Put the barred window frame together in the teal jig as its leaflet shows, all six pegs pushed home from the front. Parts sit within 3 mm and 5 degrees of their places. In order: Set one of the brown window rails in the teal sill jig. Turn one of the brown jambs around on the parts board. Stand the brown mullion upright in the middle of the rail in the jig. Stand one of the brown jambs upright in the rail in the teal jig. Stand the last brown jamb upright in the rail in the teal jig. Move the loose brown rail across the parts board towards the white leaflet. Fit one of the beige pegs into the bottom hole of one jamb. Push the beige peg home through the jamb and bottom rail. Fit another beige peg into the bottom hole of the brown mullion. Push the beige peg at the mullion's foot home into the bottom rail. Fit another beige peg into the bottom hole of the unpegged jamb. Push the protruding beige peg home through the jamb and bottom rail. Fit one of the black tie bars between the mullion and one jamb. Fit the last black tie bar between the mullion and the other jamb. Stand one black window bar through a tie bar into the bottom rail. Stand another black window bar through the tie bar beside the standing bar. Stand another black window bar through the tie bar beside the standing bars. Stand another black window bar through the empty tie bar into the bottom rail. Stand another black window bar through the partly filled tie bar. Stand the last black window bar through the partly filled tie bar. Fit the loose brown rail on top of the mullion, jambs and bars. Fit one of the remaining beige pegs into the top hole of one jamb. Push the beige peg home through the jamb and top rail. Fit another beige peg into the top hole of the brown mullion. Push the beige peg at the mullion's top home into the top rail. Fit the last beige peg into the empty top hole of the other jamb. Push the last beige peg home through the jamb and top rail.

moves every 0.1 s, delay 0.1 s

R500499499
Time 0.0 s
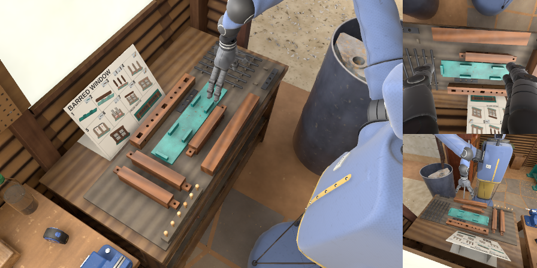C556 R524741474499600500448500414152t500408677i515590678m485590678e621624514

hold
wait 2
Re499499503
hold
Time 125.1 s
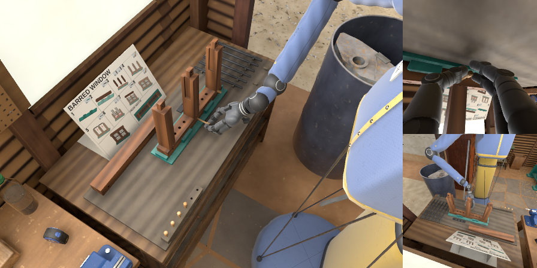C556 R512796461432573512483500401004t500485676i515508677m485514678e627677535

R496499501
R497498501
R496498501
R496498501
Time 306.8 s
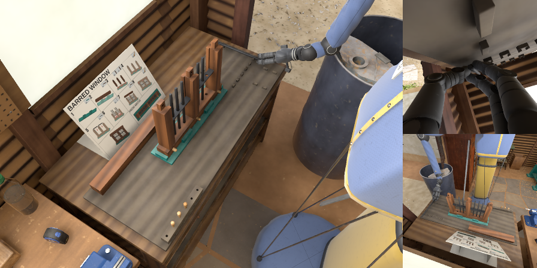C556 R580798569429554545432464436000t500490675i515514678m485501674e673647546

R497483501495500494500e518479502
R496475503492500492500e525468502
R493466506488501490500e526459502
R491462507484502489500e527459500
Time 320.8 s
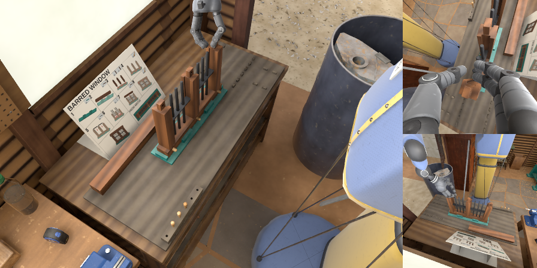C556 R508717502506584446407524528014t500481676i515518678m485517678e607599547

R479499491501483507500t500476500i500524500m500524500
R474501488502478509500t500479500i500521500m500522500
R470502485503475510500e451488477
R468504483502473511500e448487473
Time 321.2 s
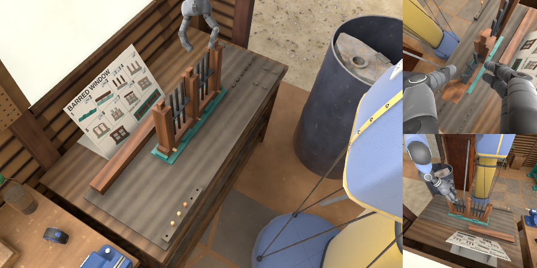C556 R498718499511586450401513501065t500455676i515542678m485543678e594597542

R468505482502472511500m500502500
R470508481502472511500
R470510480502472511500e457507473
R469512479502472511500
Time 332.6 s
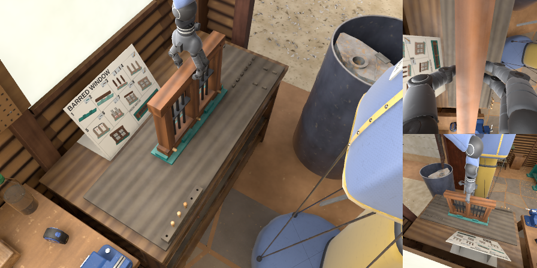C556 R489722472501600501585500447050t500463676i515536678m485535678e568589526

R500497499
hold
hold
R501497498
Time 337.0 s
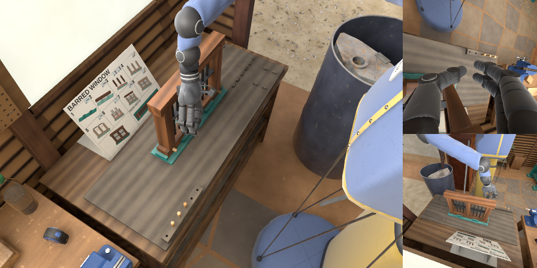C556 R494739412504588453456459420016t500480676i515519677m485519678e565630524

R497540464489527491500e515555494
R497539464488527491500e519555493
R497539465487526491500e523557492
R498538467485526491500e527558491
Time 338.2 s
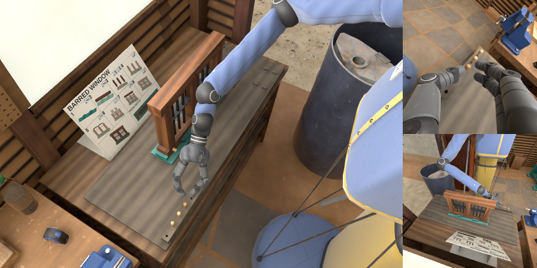C556 R489779374479564426406466497019t500478676i515520678m485520678e580686509

hold
hold
hold
hold
hold
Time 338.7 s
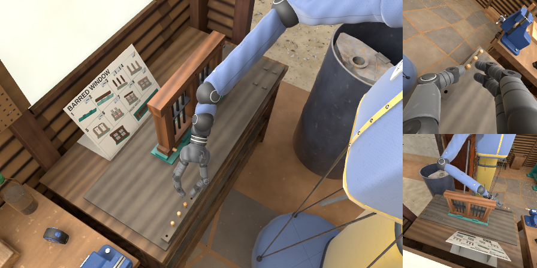C556 R489779375478564426406465497019t500478676i515520678m485520678e580686509

hold
R500500499
hold
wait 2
R501504494e497501497
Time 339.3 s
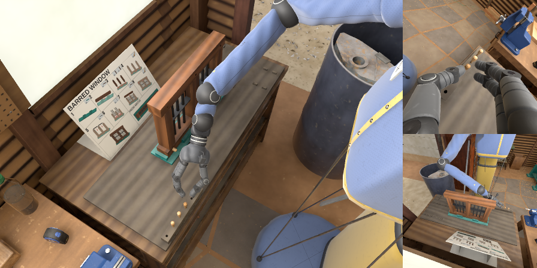C556 R488780375478564427406465497019t500478676i515520678m485520678e580687509

R501510489e495505493
R499514485e494509488
R498515484500501500500e494511486
R498513485
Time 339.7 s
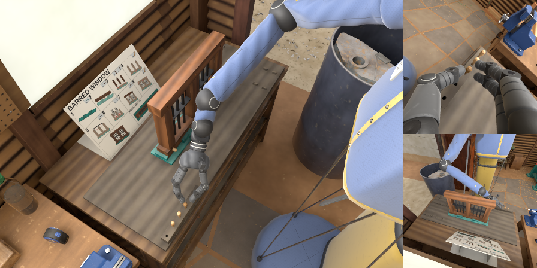C556 R488784370478564426406465497019t500478676i515520678m485520678e578689506

R499508489
R499503495
hold
hold
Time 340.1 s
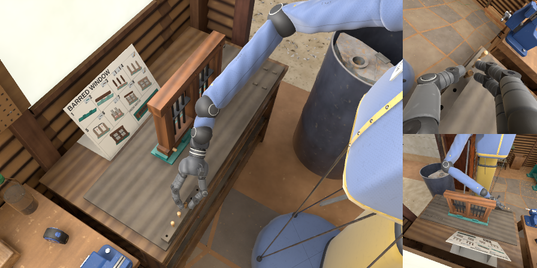C556 R487788366478564426406465498019t500478676i515520678m485520678e577692502

Rt500504500i500496500m500496500
Rt500505500i500495500m500495500
Ri500495500m500495500
Rt500505500i500495500m500495500
Rt500505500i500495500m500495500
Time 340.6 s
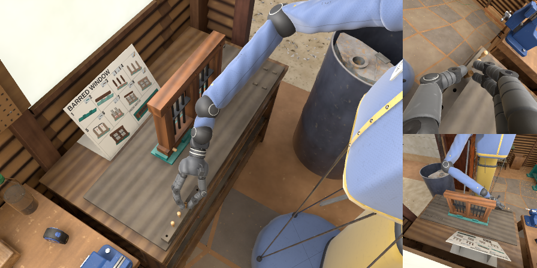C556 R487788366478564427406465498010t500483676i515515678m485515678e577692502

Rt500499500i500495500m500499500
Rt500499500i500495500
Rt500502500i500499500m500497499
Rt500506499i500499499m500496499
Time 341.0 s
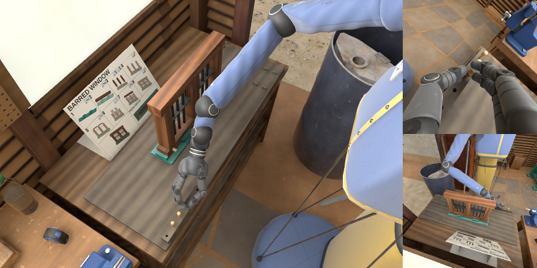C556 R487788366478564426406465498007t500483677i515510678m485515679e577692502

Rt500506498i500499499m500495499
R500498499t500505498i500498499m500494498
R501490499
R502481499
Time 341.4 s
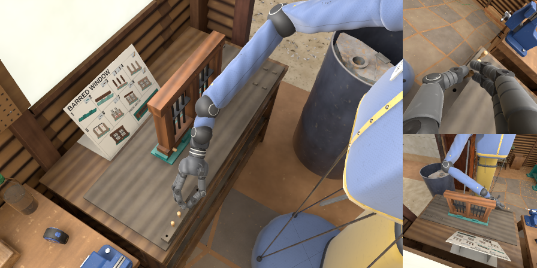C556 R487787366478564427406465498003t500486677i515508677m485515679e577692502

R501474499m500493498
R502471501
R506469511502500504500e508483520
R512468524503500509500e520479531
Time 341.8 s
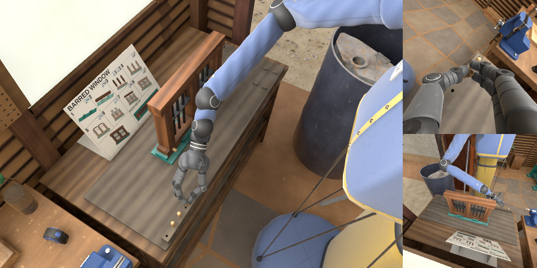C556 R488776368477564427407464498003t500486677i515508677m485514679e577688505

R518472541504500513500
R524477551506500517500
R526480555507500519500e559480542
R526481555507500519500e561478538
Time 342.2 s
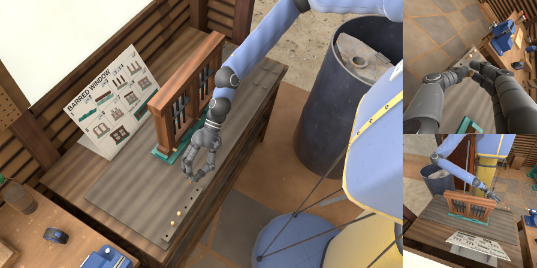C556 R496764387463564433417445494003t500486677i515508677m485514679e593679521

R525481555507500518500e564479534
R525482555508500518500e567479530
R524482555508501519500e567477526
R525482556508501519500e568475522
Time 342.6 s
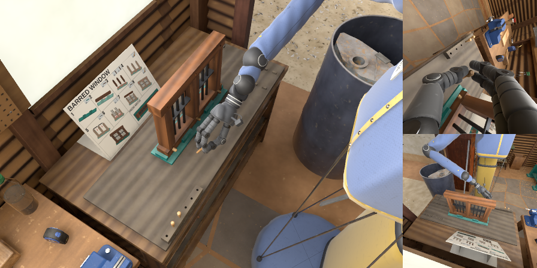C556 R506756412446559440434426486003t500486677i515508677m485514679e619670537

R525482556509501518500e567475518
R525481557509502518500e565473514
R525482556509502519500e562473510
R524482556510502519500e559472507
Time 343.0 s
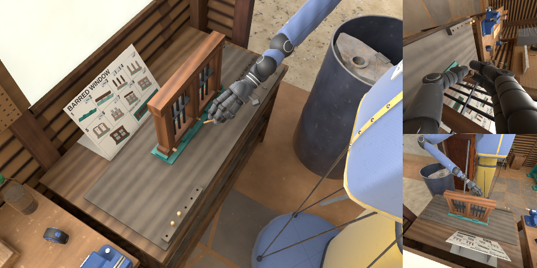C556 R517748437430550449456414476003t500486677i515508677m485514679e648659545

R524482556510502518500e554472504
R525482557510502518500e550471502
R525482557510503518500
R525482556510503518500
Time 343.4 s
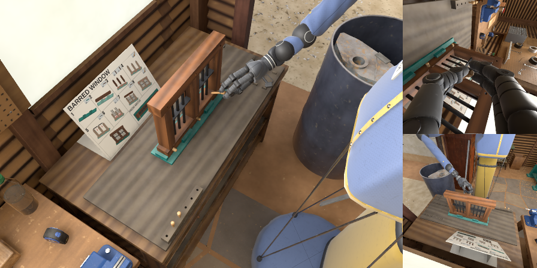C556 R527739462418537457478410463003t500486677i515508677m485514679e671646547

R524482556510503518500
R523483556511504517500
R521485550510504515500
R517488541508503513500
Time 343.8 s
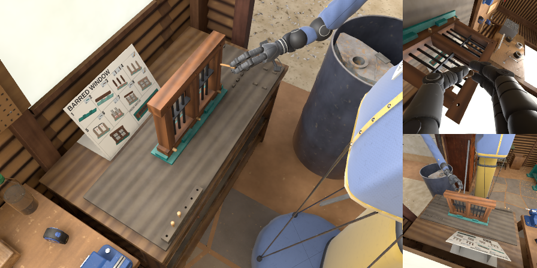C556 R537731487409522466498414450003t500486677i515508677m485514679e686636546

R507497529505502509500
R498504518503502505500
R496504507
R498501502
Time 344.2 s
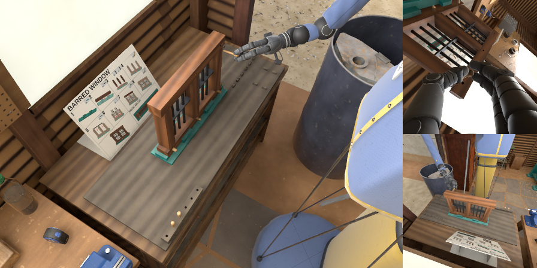C556 R539730499406514469506417444003t500486677i515508677m485514679e689634545

hold
hold
hold
hold
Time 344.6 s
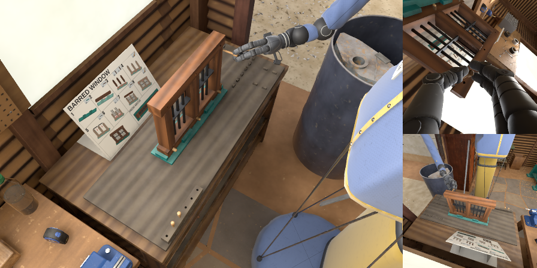C556 R539730499406514470506417444003t500486677i515508677m485514679e689635545

hold
R500498499
R500496499502499501500
R500495500503499501500
R500495500503499501500
R499495500503499502500
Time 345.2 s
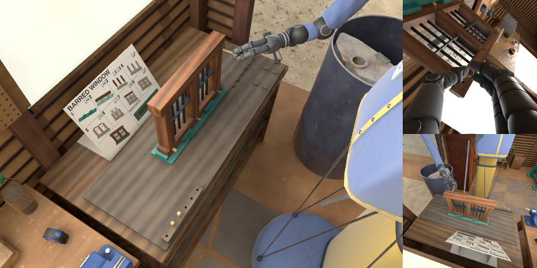C556 R539730499406514469507419442003t500486677i515508677m485514679e689634545

R499495500503499502500
R499496500503499501500
R500496500504499501500
R499496500
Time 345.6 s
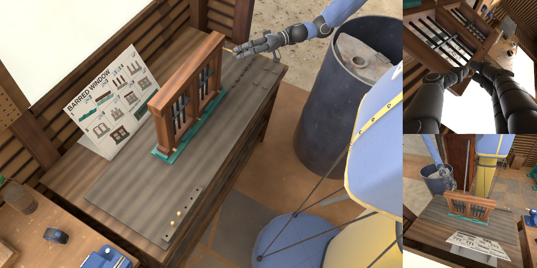C556 R538728500406513468509421439003t500486677i515508677m485514679e689634545

R497496501501500501500
R496498501
R496499501
R496498502
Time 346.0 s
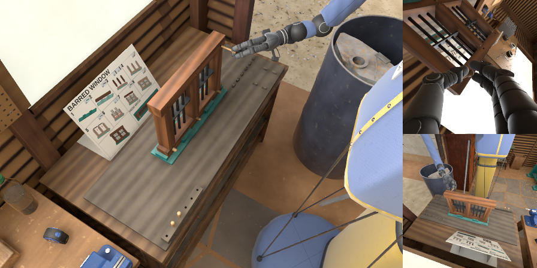C556 R537728501406513468511423437003t500486677i515508677m485514679e689634546

R496498502
R497498501
R497499500
R496499500
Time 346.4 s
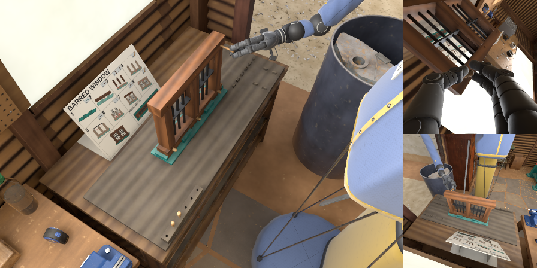C556 R535728502406513468511423437003t500486677i515508677m485514679e688634546

R496498501
R496498501e494499502
R497499501e495499502
R496498501
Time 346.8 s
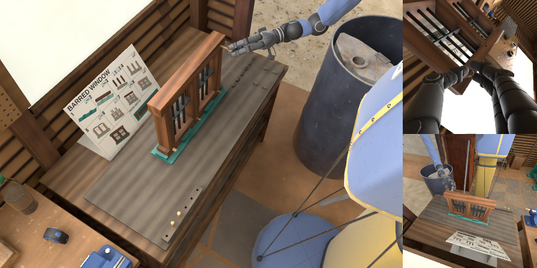C556 R534728503406513468511423437003t500486677i515508677m485514679e687634546

R497499501
R497499501
R497499501
R496498501
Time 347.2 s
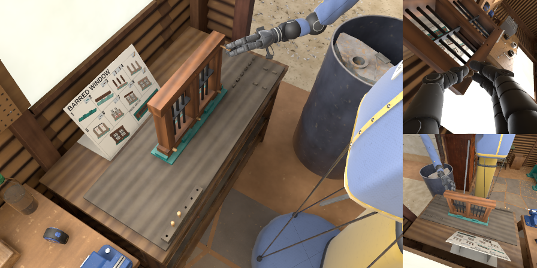C556 R532728504406513468511423437003t500486677i515508677m485514679e686635546

R496498501
R497499501
hold
hold
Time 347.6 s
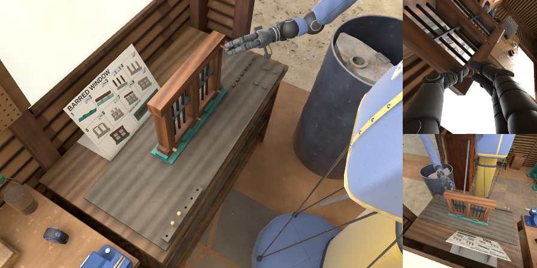C556 R530728505406513468511423437003t500486677i515508677m485514679e685636546

R501498498
hold
hold
Rt500502499m500494498
Rt500501500m500498499
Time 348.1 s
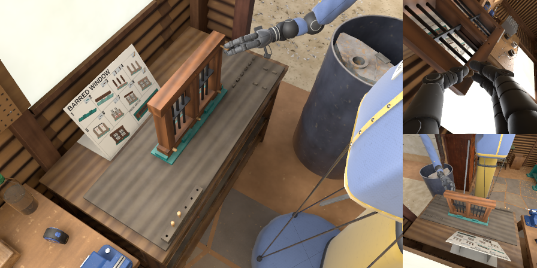C556 R530728505406513468511423437003t500486677i515508677m485514679e685636546

Rt500499500i500501500m500501500
Rt500498500i500503500m500502500
Rt500497500i500504500m500503500
Rt500496500i500505500m500504500
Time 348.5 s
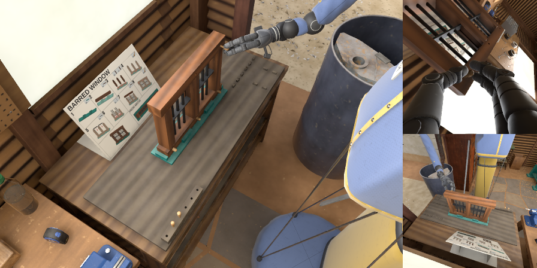C556 R530728505406513468511423437006t500484677i515509677m485516679e685635546

Rt500495500i500509501m500505500
Rm500503499
Ri500506501
Rm500500499
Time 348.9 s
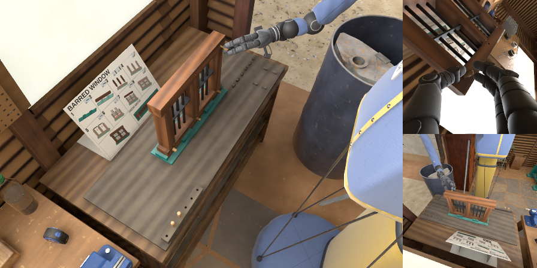C556 R530728505406513468511423437017t500479677i515517678m485520679e685635546

R502498498
R507498495
R512497491
R513492488
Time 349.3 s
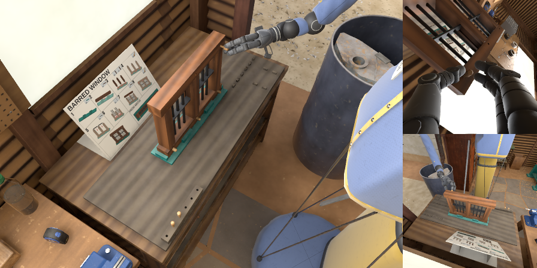C556 R531728505406513468511423437019t500479677i515520678m485520678e685635546

R510487488
R505485490
R501486494
R500491496
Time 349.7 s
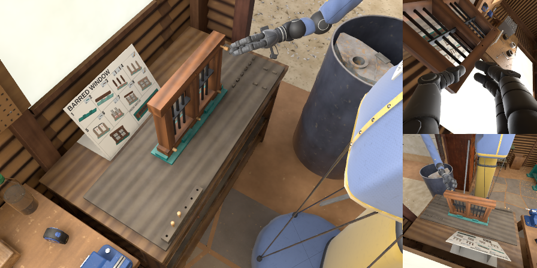C556 R535724500406513468510423437019t500479677i515520678m485520678e689632546

R500496498
hold
hold
hold
hold
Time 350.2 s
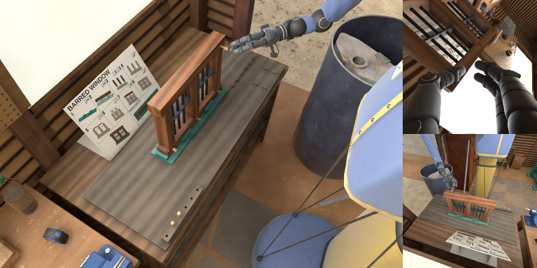C556 R535722500406513468511423437019t500479677i515520678m485520678e690631546

R500498498
hold
hold
R501498498
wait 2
R499498499
R498499500
R497499501
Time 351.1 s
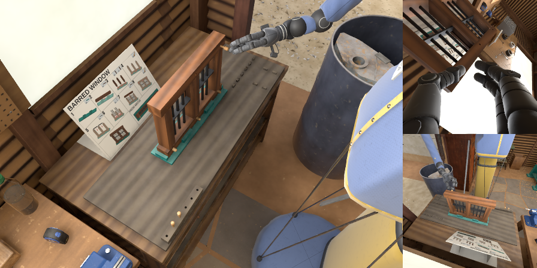C556 R535721500406513468511423437019t500479677i515520678m485520678e690631546

R496498501
R496498501
R497499501
R497499501
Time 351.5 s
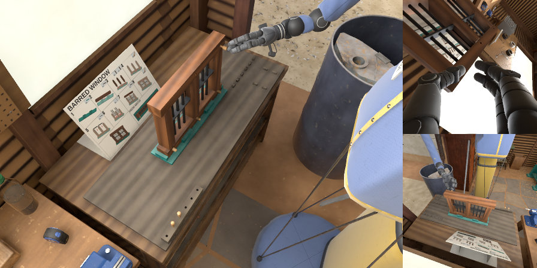C556 R533721501406513468511423437019t500479677i515520678m485520678e689631546

R497499501
R497499501
R496499501
R497499501
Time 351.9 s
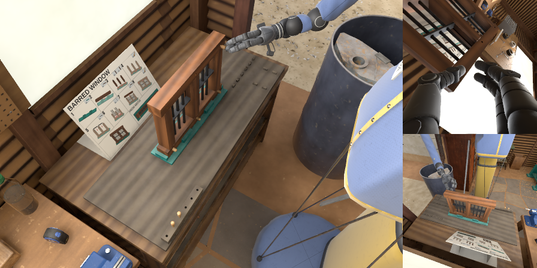C556 R531721502406513468511423437019t500479677i515520678m485520678e688632546

R498498500
R499498500
R499498500
R498499500
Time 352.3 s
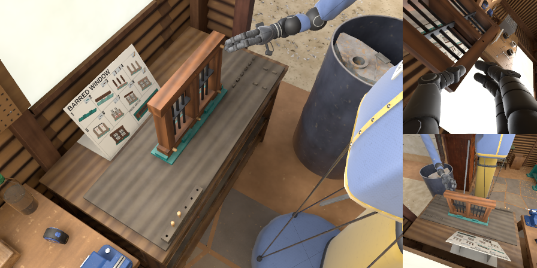C556 R530721503406513468511423437018t500479677i515520678m485520678e687632546

R498499500t500499500
R498498500
R498498500t500498500
R501499498
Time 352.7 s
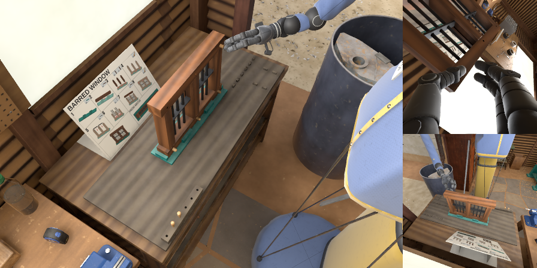C556 R529721503406513468511423437018t500480676i515520678m485520678e687633546

Rt500497501
hold
hold
hold
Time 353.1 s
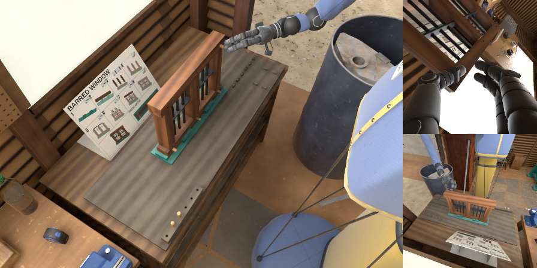C556 R530722503406513468511423437018t500479676i515520678m485520678e687633546

Rt500497501
hold
R501498498
R502498497
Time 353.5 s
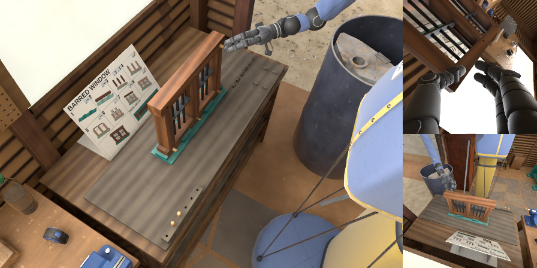C556 R530722503406513468511423437019t500479676i515520678m485520678e687633546

R506498494t500497501
R513499488
R510504476497499496500t500501500
R500510462493497491500
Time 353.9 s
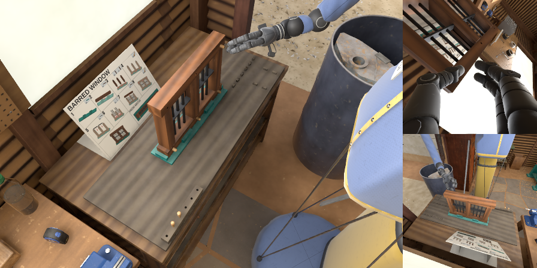C556 R533722500406514468510423437021t500476677i515520678m485520678e689632546

R489515450491497487500
R481519446490497484500
R477519443489496482500
R477520443488497482500e466522503
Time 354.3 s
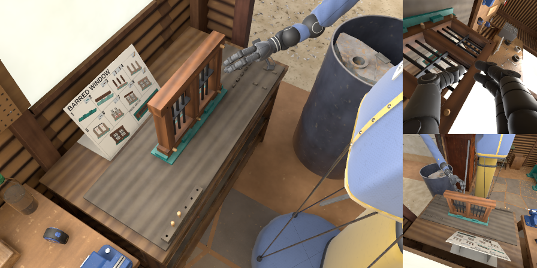C556 R527730478412527461496414450020t500478677i515520678m485520678e683637547

R479520444489497482500e461522502
R478520444489497481500e457523501
R478520444489498481500e453525498
R478520443490498481500
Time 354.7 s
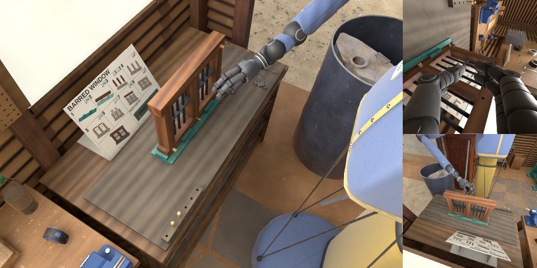C556 R518740454423541452473410466020t500478677i515520678m485520678e666648547

R478520443491498481500
R477521443491499480500e442525491
R478521444491500480500e439523487
R478521444491500480500e439524483
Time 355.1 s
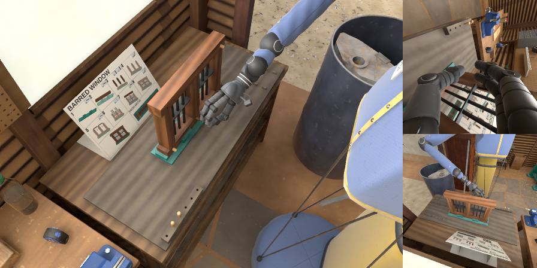C556 R508750429437553444449417479020t500478677i515520678m485520678e641661544

R478520443491499480500e438523479
R477520444491499480500e437522475
R477520444492500480500e438521471
R478522444493500480500e439521467
